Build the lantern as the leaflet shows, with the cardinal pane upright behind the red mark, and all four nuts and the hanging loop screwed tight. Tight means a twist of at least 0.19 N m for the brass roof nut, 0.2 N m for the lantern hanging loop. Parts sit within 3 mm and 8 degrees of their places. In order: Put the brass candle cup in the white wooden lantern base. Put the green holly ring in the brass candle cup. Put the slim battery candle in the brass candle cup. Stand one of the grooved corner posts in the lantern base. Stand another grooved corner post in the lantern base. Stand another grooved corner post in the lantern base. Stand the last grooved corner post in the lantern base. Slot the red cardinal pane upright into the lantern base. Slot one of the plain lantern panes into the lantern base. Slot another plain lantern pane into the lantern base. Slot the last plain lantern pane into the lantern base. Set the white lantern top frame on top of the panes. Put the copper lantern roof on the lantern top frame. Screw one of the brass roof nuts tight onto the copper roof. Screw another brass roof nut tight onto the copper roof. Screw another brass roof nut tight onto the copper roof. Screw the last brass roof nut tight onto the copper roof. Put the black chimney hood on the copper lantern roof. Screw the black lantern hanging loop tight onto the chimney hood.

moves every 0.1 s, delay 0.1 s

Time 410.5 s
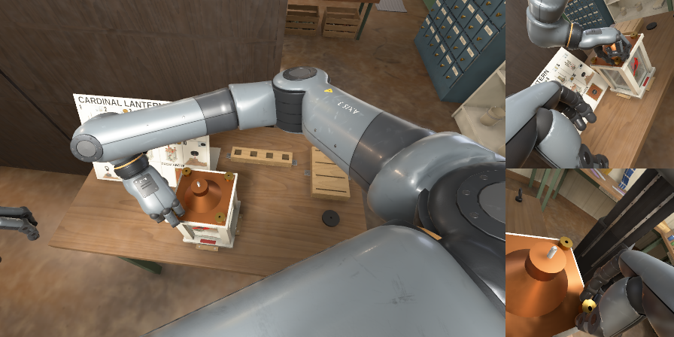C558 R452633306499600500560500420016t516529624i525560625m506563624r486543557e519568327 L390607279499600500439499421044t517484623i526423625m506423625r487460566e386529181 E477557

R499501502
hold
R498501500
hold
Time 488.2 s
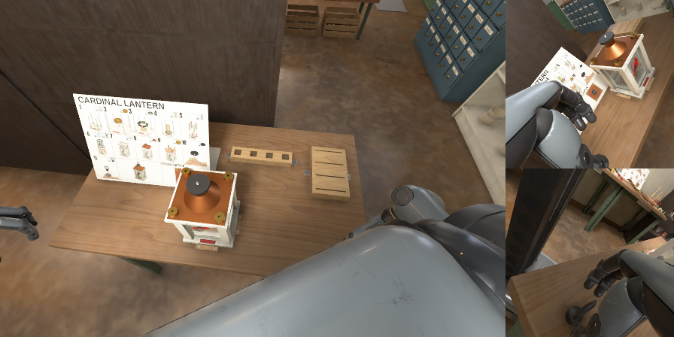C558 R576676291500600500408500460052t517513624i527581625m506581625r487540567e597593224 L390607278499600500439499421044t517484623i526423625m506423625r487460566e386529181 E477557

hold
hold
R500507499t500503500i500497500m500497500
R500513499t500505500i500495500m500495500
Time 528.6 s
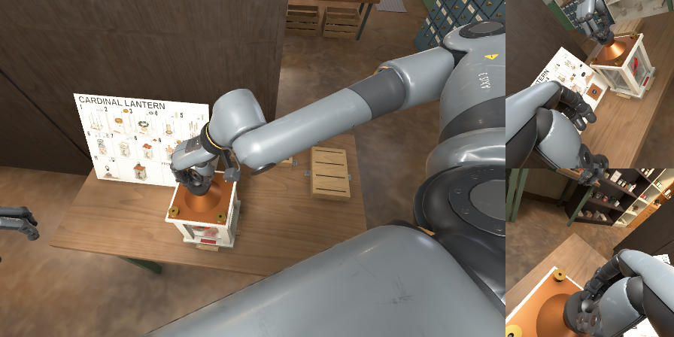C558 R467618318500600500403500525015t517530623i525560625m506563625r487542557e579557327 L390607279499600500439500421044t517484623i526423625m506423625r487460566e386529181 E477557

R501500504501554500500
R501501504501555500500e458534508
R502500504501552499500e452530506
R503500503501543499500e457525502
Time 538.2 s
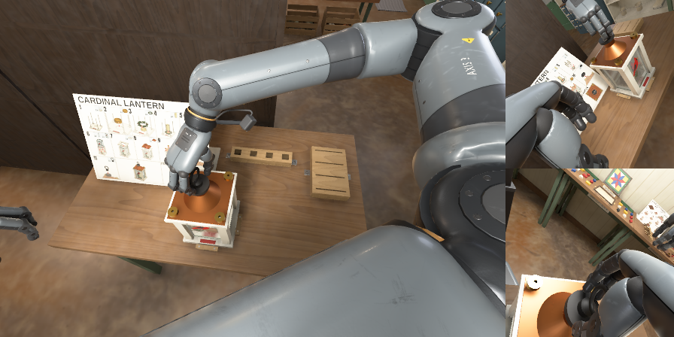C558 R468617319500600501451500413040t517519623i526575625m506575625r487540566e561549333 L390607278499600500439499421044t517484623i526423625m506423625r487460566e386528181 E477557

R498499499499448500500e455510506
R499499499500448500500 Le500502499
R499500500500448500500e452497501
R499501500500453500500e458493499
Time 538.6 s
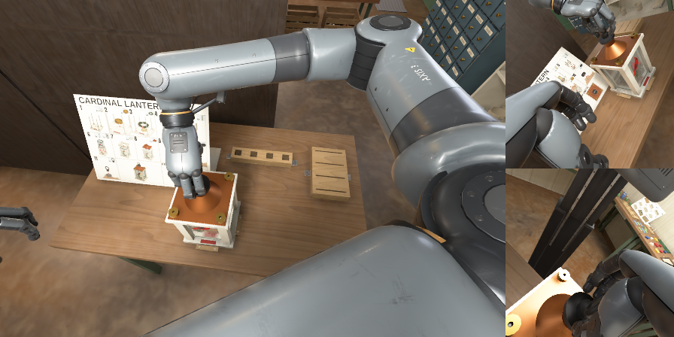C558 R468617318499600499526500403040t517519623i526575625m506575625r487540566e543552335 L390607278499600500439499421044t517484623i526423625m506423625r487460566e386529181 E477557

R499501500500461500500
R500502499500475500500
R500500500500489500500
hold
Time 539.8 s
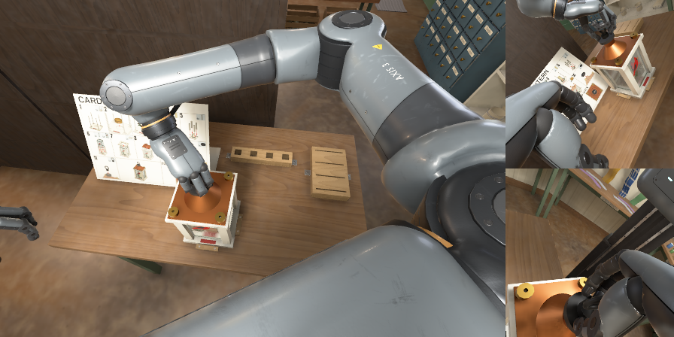C558 R467618318499600499560500420027t517524624i525567625m506567625r487540566e534552335 L390607278499600500439499421044t517484623i526423625m506423625r487460566e386529181 E477557

R500500500500504500500t500498500i500495500m500495500
R500500500500510500500i500495500m500495500
R500500499500519500500i500495500m500497500e513497502
R500500500500532500500t500502500i500499500m500499499
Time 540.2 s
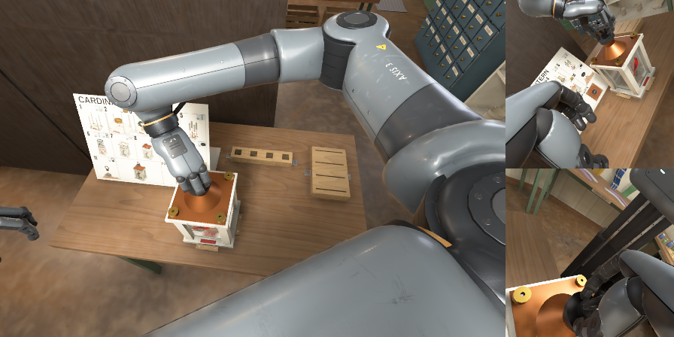C558 R467618318500600499546500411023t516522624i525562625m506563625r487540566e537551335 L390607278499600500439499421044t517484623i526423625m506423625r487460566e386529181 E477557

R501500501500543500500t501508499i500498499m500497498r500500499
R500501501500548500500t501514497i500496498m500494497r500500497e540498500
R500500501500549500500t501516496i500494498m500492497
R500500501500550501500t501512497m500492497r500500497e545490495
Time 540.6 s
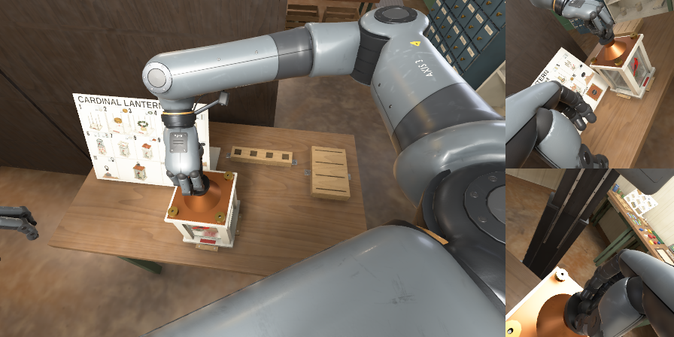C558 R467618318500600500481500402017t517529623i525561624m506564624r487540564e553550335 L390607279499600500439499421044t517484623i526423625m506423625r487460566e386529181 E477557

R500500501500550501500t501512497i499493498m500490497r500500497
R500500502500549501500
R500500502500548500500r500500497e532480490
R500500503500543500500r500500497
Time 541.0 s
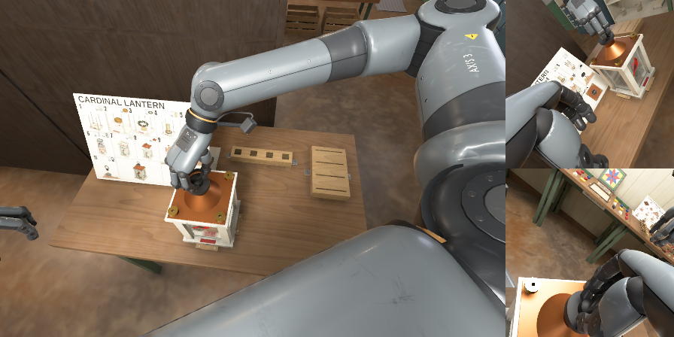C558 R467618318500600500420500440016t517530623i525561624m506564625r487540561e569544332 L390607279499600500439500421044t517484623i526423625m506423625r487460566e386529181 E477557

R500500503500535501500
R500500502500520501500m500491497r500501498
R500500502500507501500
hold
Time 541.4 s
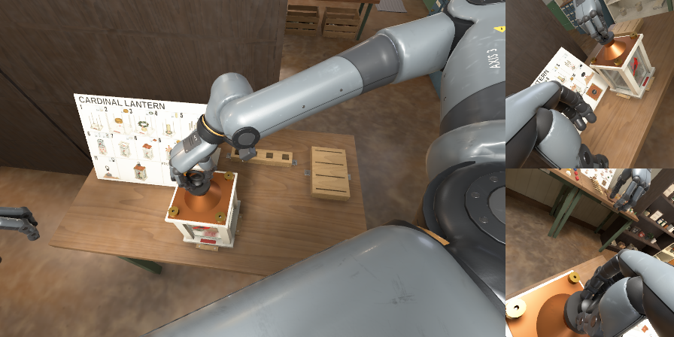C558 R467618318499600500405499469016t517530623i525561624m506563625r487541558e574542330 L390607279499600500439500421044t517484623i526423625m506423625r487460566e386529181 E477557

Rt502511497r500501499
Rt501508498i500494498m500493497
R501499503t500503499i500498499m500498499
R501498503500499500500t500499500i500501500m500501500r500499501
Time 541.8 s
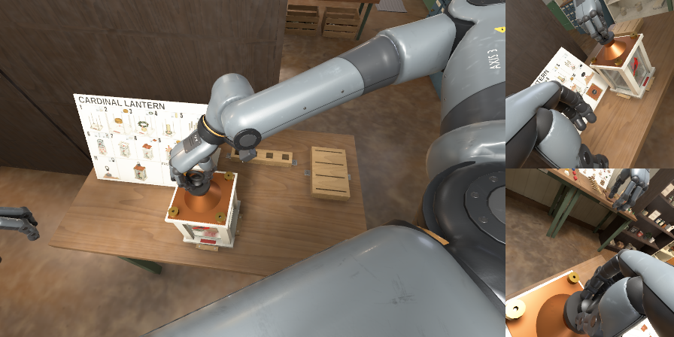C558 R467618318499600499405498469017t517529623i525562624m506564625r487542557e575542329 L390607279499600500439500421044t517484623i526423625m506423625r487460566e386529181 E477557

R501497503500497500500i500501500m500501500
R500497503501494500500t500498500i500501500m500501500
R500498502501483500500t500497500i500501500m500502500
R501499501501472500500t500494500i501506499m500507499r500500501
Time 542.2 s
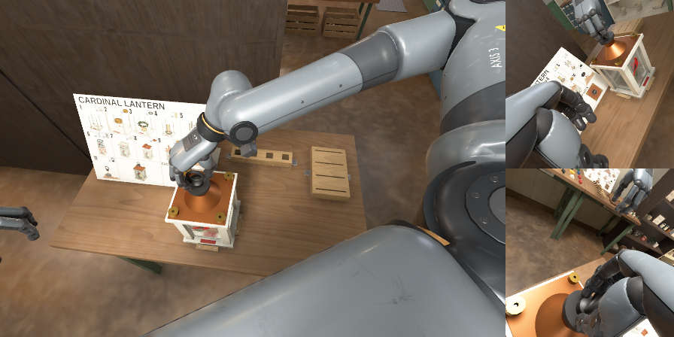C558 R467618318499600500410499457022t517527623i525566625m506566625r487541558e573541330 L390607279499600500439499421044t517484623i526423625m506423625r487460566e386529181 E477557

R500499501500463500500t500491500i501511499m500511499r500499504
R500499500499458499500t500493501i501512499m500508500r500499506
R499499499499456499500i501506500m500504500r500499506
R499499500500455500500r500500504e463511509
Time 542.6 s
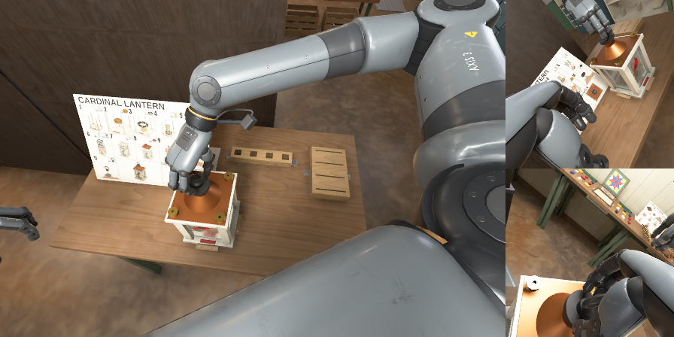C558 R467617318499600499449499414041t517519623i526577624m506575625r487540564e562547333 L390607278499600500439499421044t517484623i526423625m506423625r487460566e386529181 E477557

R500499500500455500500i500498501r500500503
R500499499500455499500
R499500499500455499500e460504502
R499500500500456500500
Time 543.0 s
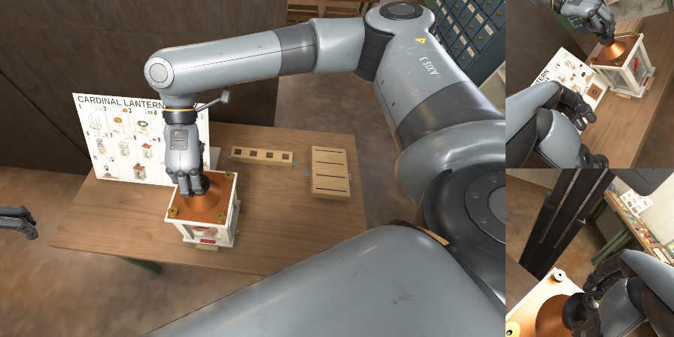C558 R467617318499600499513499401040t517519624i526575625m506575624r487540567e545550335 L390607278499600500439499421044t517484623i526423625m506423625r487460566e386529181 E477557

R500501501501460499500
R500502500501466499500e472500497
R500502500500478500500
R500501500500489500500
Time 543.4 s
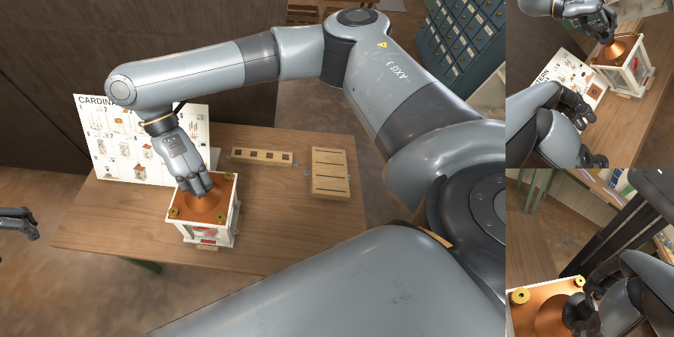C558 R467618318500600498559499419040t517519624i526575625m506575624r487540567e534551335 L390608279499600500439499421044t517484623i526423625m506423625r487460566e386529181 E477557

hold
hold
hold
hold
Rt500503500i500496500m500498500
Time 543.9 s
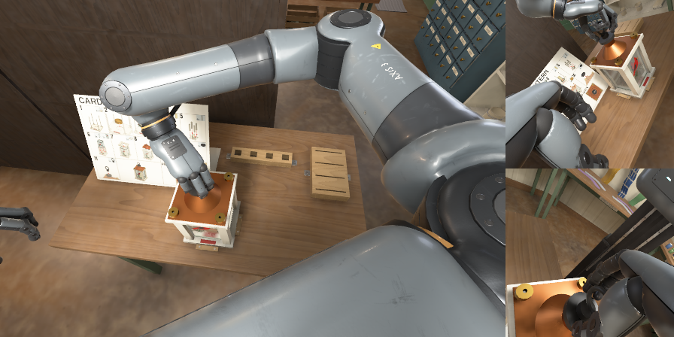C558 R467618318500600498560499420040t517519624i526575625m506575624r487540567e533551334 L390608278499600500439499421044t517484623i526423625m506423625r487460566e386529181 E477557

Rt500505500i499494500m500495500
Rt500505500i499494500
Rt500505500i499493500m500495500
Rt500504500i499493500m500495500
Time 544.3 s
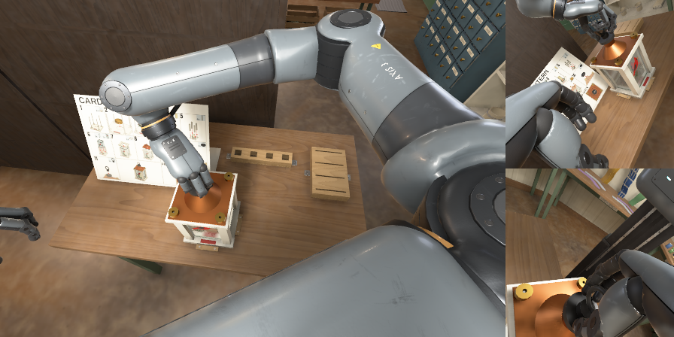C558 R467618318500600498560499420029t517524624i525569625m506570624r487540567e533551334 L390608278499600500439499421044t517484623i526423625m506423625r487460566e386529181 E477557

R500499500501501500500t500504500i499493500m500495500
R500499500501503500500t500505500i499493499m500495500
R500500500500505500500i499493499m500495500
R500500500499510500500t500502500i500498499m500495500
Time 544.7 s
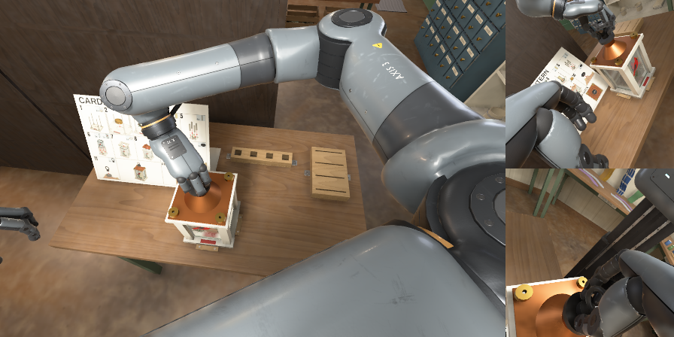C558 R467618318500600499557499418019t517528624i525562625m506564625r487540567e534551335 L390608278499600500439499421044t517484623i526423625m506423625r487460566e386529181 E477557

R500500500500519500500t500500499m500498500
R500500500500534500500t502516495i499492497m500494497r500500499e526496503
R500500500500547500500t503531488i499484494m500487493r500500497
R500500500500553500500t505541481i498478491m500482490
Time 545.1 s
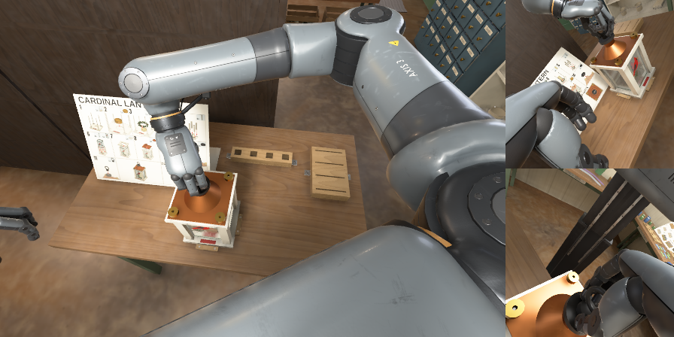C558 R467617318500600500513499401016t517530623i525561624m506564624r487540566e545550335 L390607278499600500439499421044t517484623i526423625m506423625r487460566e386529181 E477557

R500499500499555501500t505538482m500481491r500500497e550491497
R500498500500555501500r500500497
R499498501500552500500r500500497
R499498501500538501500r500500497
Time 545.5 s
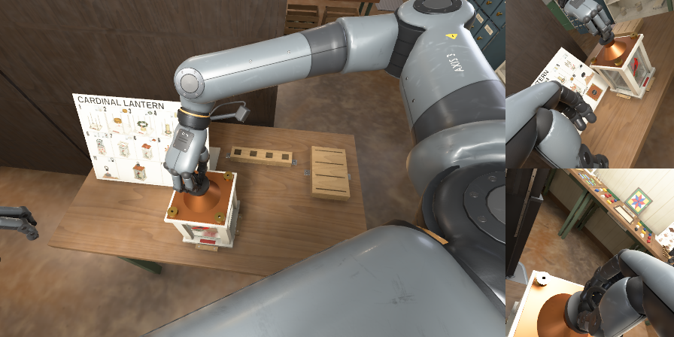C558 R467618318500600499437499422014t516531623i525560624m506564624r487540562e564545333 L390607279499600500439499421044t517484623i526423625m506423625r487460566e386529181 E477557

R499498501500523501500
R499498502500510501500r500501497e508491497
R499498502500503501500t506533485i499482493m500482492
Rt507537482i498480491m500480490r500501498
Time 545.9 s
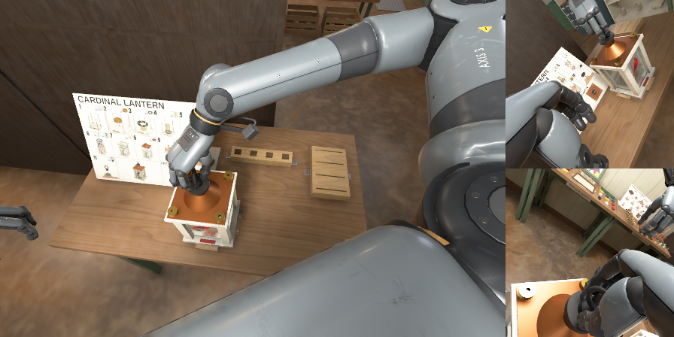C558 R467617318498600499422498437014t516531623i525560624m506564624r487541558e569542331 L390606278499600500439499421044t517484623i526423625m506423625r487460566e386529181 E477557

Rr500501498
hold
Rr500501499
R499498502501501500500
R499498502501506499500
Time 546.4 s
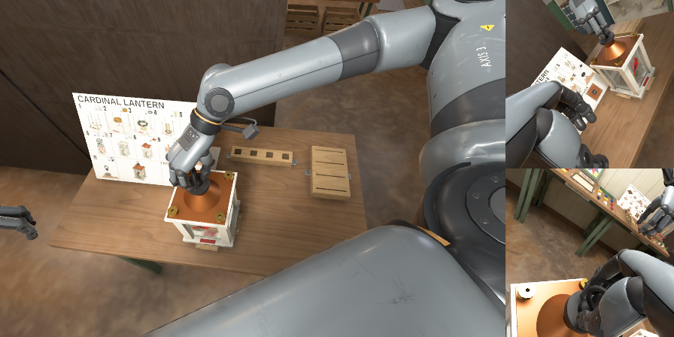C558 R467617318498600499422498438014t516531623i525560624m506564624r487542557e569542331 L390606278499600500439499421044t517484623i526423625m506423625r487460566e386529181 E477557

R499499502501513499500
R499499502501524500500
R500499503501532500500
R500499502500531501500
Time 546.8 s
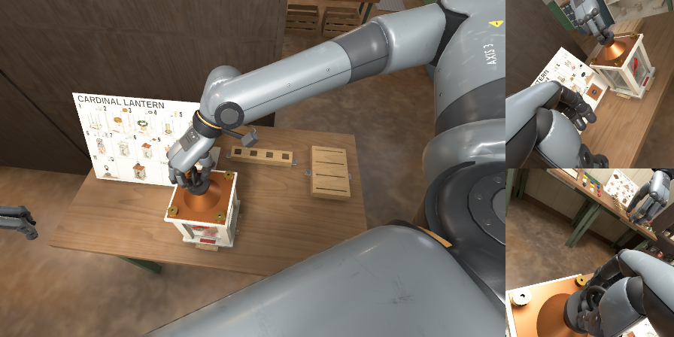C558 R467617318499600500408499460014t516531623i525560624m506563624r487542557e573539330 L390606279499600500439500421044t517484623i526423625m506423625r487460566e386529181 E477557

R500499501500524501500
R500499501500516500500
R500499501500508500500
hold
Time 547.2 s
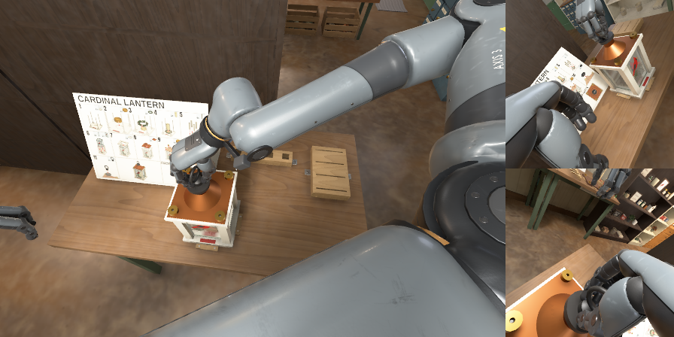C558 R467617318498600500400498491014t516531623i525560624m506563624r487542557e577542328 L390606278499600500439499421044t517484623i526423625m506423625r487460566e386529181 E477557

hold
hold
R500499503500507500500
R501499503500516499500
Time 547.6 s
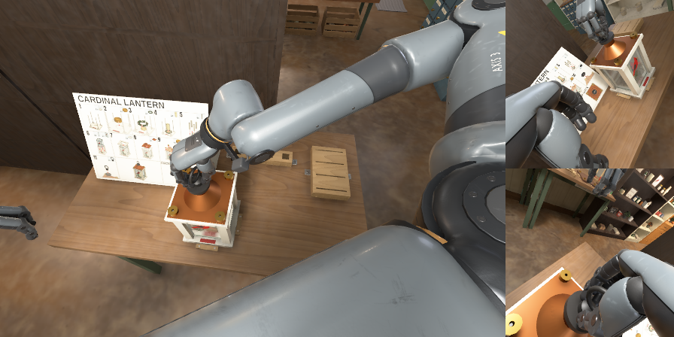C558 R467617318498600500400498496014t516531623i525560624m506563624r487542557e577543328 L390606279499600500439500421044t517484623i526423625m506423625r487460566e386529181 E477557

R501499502500529499500
R500499501501539500500
R501499501501534501500
R501499502500522501500
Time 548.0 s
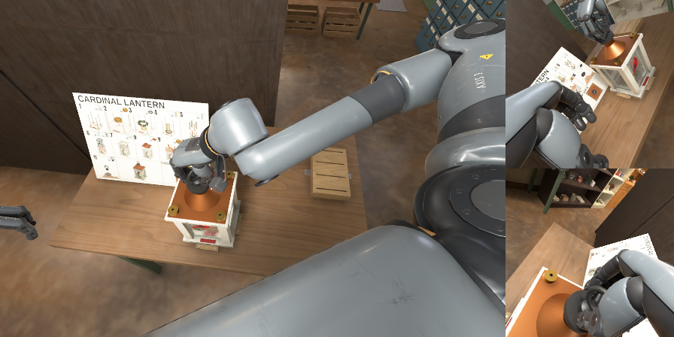C558 R467617319498600500410498544014t516531623i525560624m506563624r487542557e578554328 L390606279499600500439500421044t517484623i526423625m506423625r487460566e387529181 E477557

R501499502500511500500
hold
hold
R502499502500506500500
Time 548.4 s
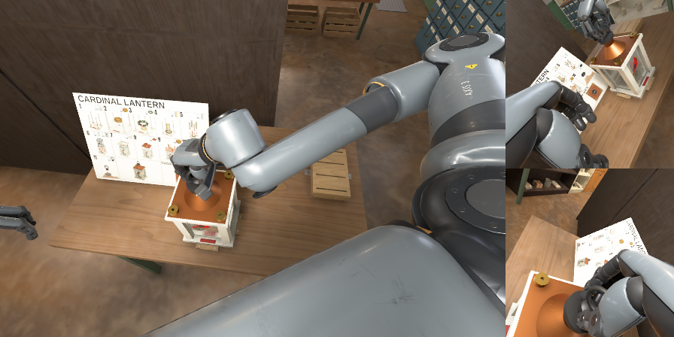C558 R467617318499600500413499550014t516531623i525560624m506563624r487542557e577556328 L390606278499600500439500421044t517484623i526423625m506423625r487460566e387529181 E477557

R501499502500515500500
R501499501500529499500e479515506
R501499502500539499500
R501499502501533500500t506534484i498481492m500482491r500501500
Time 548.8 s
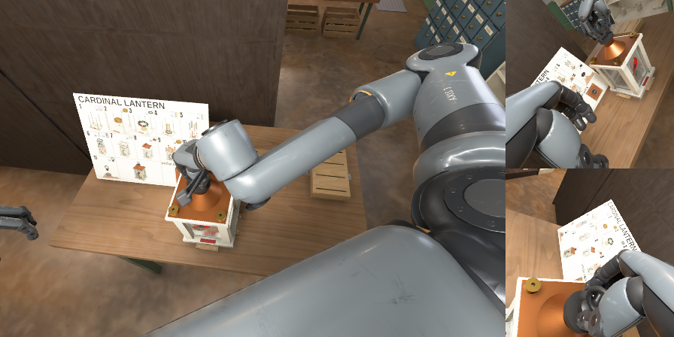C558 R467618319499600500439499579014t516531623i525560624m506563624r487542557e569563330 L390607279499600500439499421044t517484623i526423625m506423625r487460566e386529181 E477557

R502499501501522500500t506531487i499483493m500484492
R503499501501511500500t506528489i499485494m500485493
Rt506532486i499483493m500483492
Rt505535484i498480492m500482491
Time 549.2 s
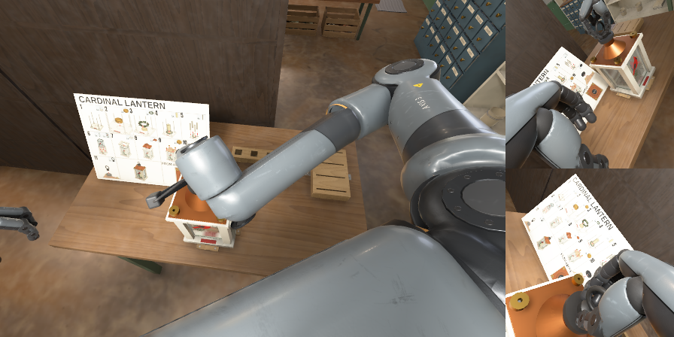C558 R467618319499600501457498590014t518531623i525560624m506563624r486543557e564567331 L390607278499600500439500421044t517484623i526423625m506423625r487460566e387529181 E477557

Rt505537482i498479491m500481491
hold
Rt503529488i499484494m500486493
R501498501t501510497i500495498m500495498
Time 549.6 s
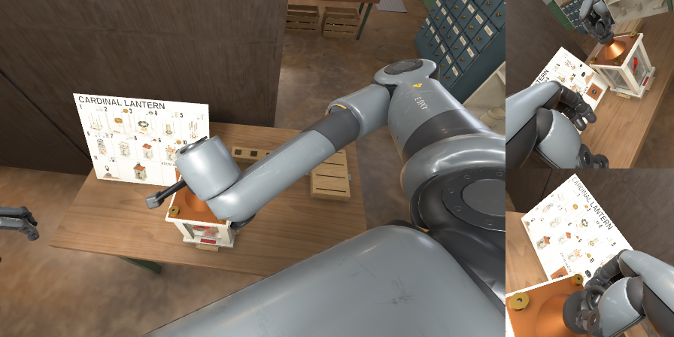C558 R467618319499600501457498590014t518531623i525560625m506563624r486543557e563567331 L390607278499600500439500421044t517484623i526423625m506423625r487460566e387529181 E477557

R502497501500498499500t500499500i500501500m500501500
R502496501500496500500t500499500i500501500m500501500
R502496501500493500500t500499500i500501500m500502500e507490501
R502498501500483500500t499500500i500502500m500503500e517485499
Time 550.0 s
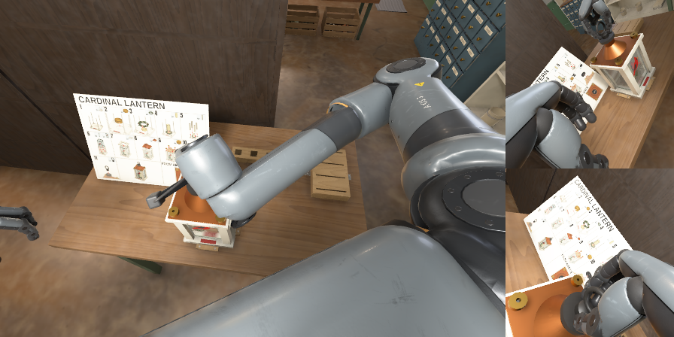C558 R467617319499600501452498588020t519527624i525563625m506564624r486543557e564566331 L390607278499600500439500421044t517484623i526423625m506423625r487460566e386529181 E477557

R502501500500471499500t499496499i501507499m500506500r500499502
R502502499500459499500t498490499i501513499m500511500r500499505
R502501499499451500500t498489500i501511500r500497507
R501500499499449500500t499494500i501506500m500505500r500498507e522463494
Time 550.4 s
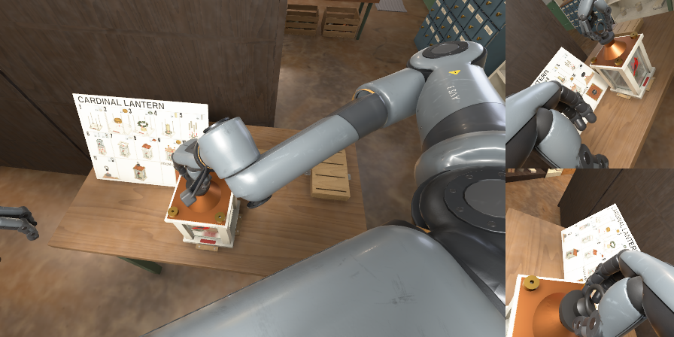C558 R468617319500600501409500541040t517518623i526575624m506575624r487541562e576556328 L390607278499600500439499421044t517484623i526423625m506423625r487460566e386529181 E477557

R501500499499450500500r500499505
R500499500499455501500t500501500r500500503
R499498501499461501500
R499499501499464501500r500500501
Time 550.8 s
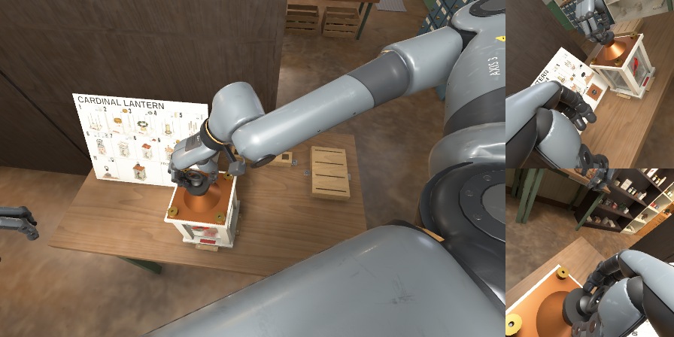C558 R468617319500600501401500485040t517518623i526575624m506575624r487540566e576541328 L390607278499600500439499421044t517484623i526423625m506423625r487460566e386529181 E477557

R500499501499465501500e484492506
R500498500499463501500
R500498499499461500500
R499498499499456500500
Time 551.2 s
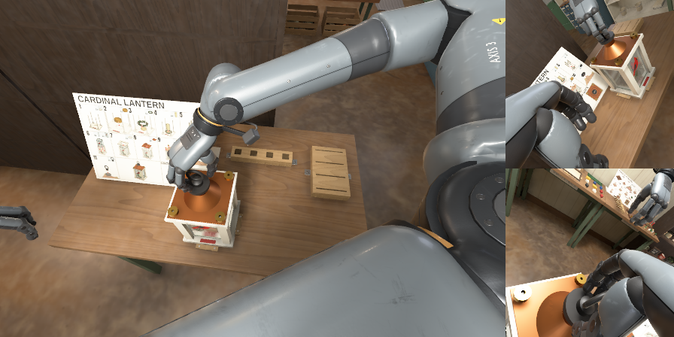C558 R468617319500600500424500436040t517518623i526575624m506575624r487540566e568541332 L390606278499600500439499421044t517484623i526423625m506423625r487460566e386529181 E477557

R498499499499450500500
R498499499499447500500e455515509
R498499499499447500500
R498500499499447500500e452507503
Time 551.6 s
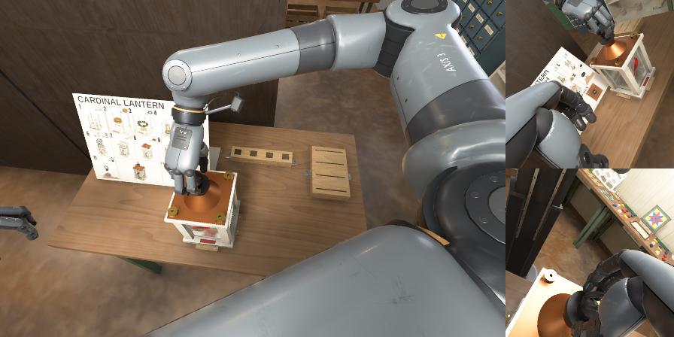C558 R468617319500600499499499400040t517518623i526575624m506575624r487540566e551548335 L390607278499600500439499421044t517484623i526423625m506423625r487460566e386529181 E477557

R499500499499448500500
R499500499500455500500e463500498
R500501499500464500500
R500502500500477500500
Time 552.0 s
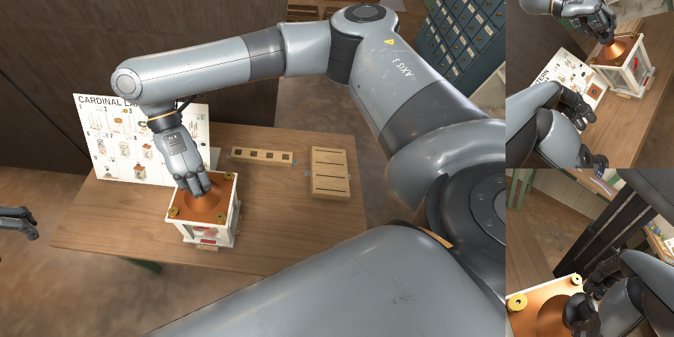C558 R468617319500600499553499415040t517518623i526575624m506575624r487540566e535550335 L390607278499600500439499421044t517484623i526423625m506423625r487460566e386529181 E477557

R500502500500489500500
R500500500
hold
R500500499500500500500
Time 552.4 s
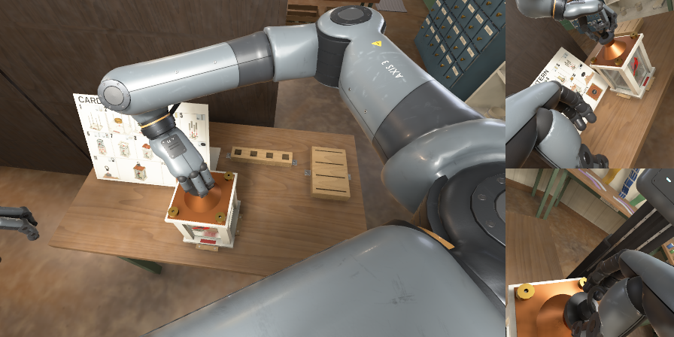C558 R467618319500600499561499421040t517518623i526575624m506575624r487540566e533550334 L390607278499600500439499421044t517484623i526423625m506423625r487460566e386529181 E477557

hold
hold
hold
R500499500t500505500i500496500m500496500
R500499500499500500500
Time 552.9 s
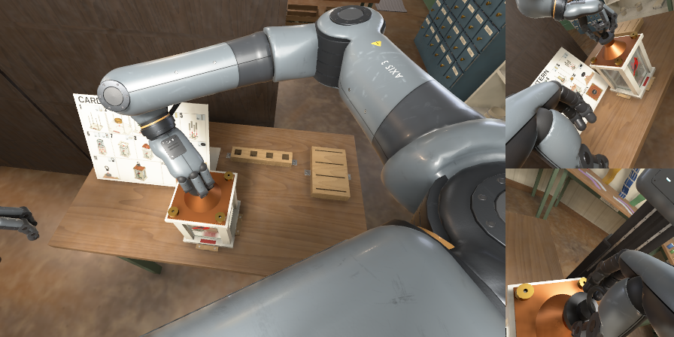C558 R467618318500600499561499421039t517519623i526574624m506574624r487540566e533550335 L390607278499600500439499421044t517484623i526423625m506423625r487460566e386529181 E477557

Rm500496500
R500500500t500504500i500496500m500496500
Rm500496500
R500500500500501500500t500503500i500496500m500496500
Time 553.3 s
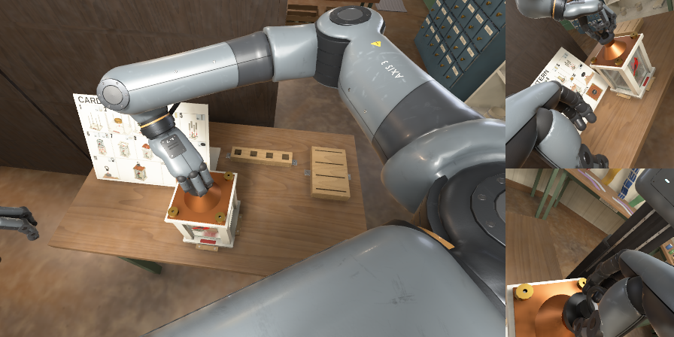C558 R467618318501600498561498421029t517524623i526570624m506569624r487540566e533550334 L390607278499600500439499421044t517484623i526423625m506423625r487460566e386529181 E477557

R500500500500503500500t500503500i500496500m500496500
R500500500500505500500t500504500m500496500
R501500500500511500500i500496500m500496500
R501500500500518500500t500504500i500496500m500496500e513497502
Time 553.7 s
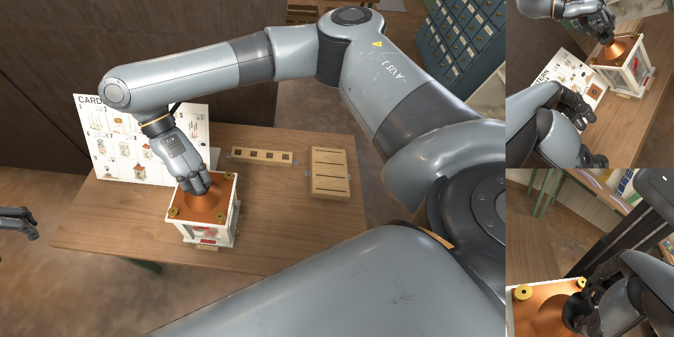C558 R467618318500600498556498417021t517527623i525565624m506565624r487540566e535551335 L390607278499600500439499421044t517484623i526423625m506423625r487460566e386529181 E477557

R501500500500530501500t500499500m500501500
R501500500500541501500t500501500i500501500m500499500
R501500500500547500500t501515496i500494498m500493497r500500499e541495501
R501499500499546500500t503530489i499487495m500485494r500500497
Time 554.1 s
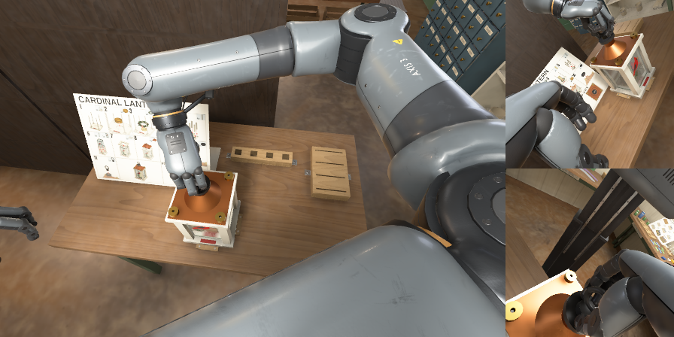C558 R467618318500600499500499400019t517528623i525564624m506564625r487540566e548549335 L390607278499600500439499421044t517484623i526423625m506423625r487460566e386529181 E477557

R500499500499534501500t505539482i498481493m500481491
R500499500500521501500t506536483m500480490r500500497
R499498500500510500500t506536483i498481493m500479490r500500497
R499498500500503500500t505533485i499483494m500480491
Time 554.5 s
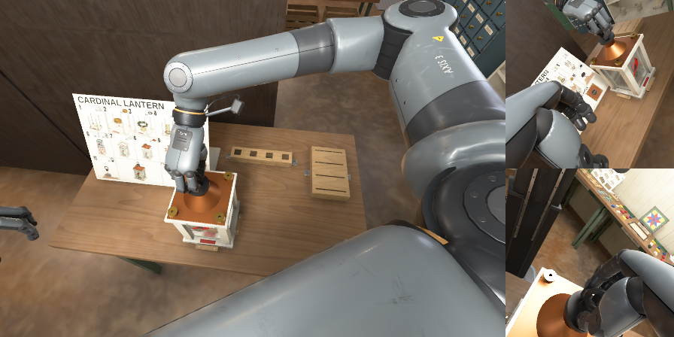C558 R467618318499600499465498406015t516532623i525562624m506564625r487540563e557548334 L390607278499600500439499421044t517484623i526423625m506423625r487460566e386529181 E477557

Rt504526489i499487495m500483492r500500497
Rt505529488i499486495m500482492r500500497
R499499500500501501500t506534484i499483493m500479490
R499499500500507501500t506536483i499482493m500479489r500501497
